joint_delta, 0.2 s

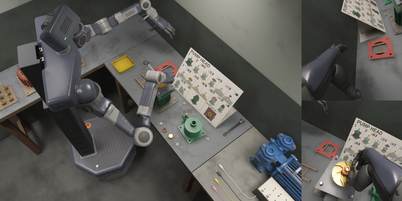R joints 43 64 -77 105 54 -71 44, 499 -65 221, -8 25 -96, 96 29 0, 7, tips 17 32 106, 18 64 108, 7 43 75, -10 40 66, -21 39 59. L joints 45 62 -48 61 70 -79 -47, 616 307 196, 3 1 -100, -70 72 -1, 96, tips 15 36 107, 21 -130 107, 4 -130 108, -13 -131 104, -31 -125 83. Torso joints 575. Base. Camera 188 -902 1466, 14 50 -86, 95 -31 -3

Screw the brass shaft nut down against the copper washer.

R467506495498481499537499t500500500i500499499m500500500r500500500l500500500 L503499501498501500496500t500499500i500500500m500499501r500500500l500500500 B500500500
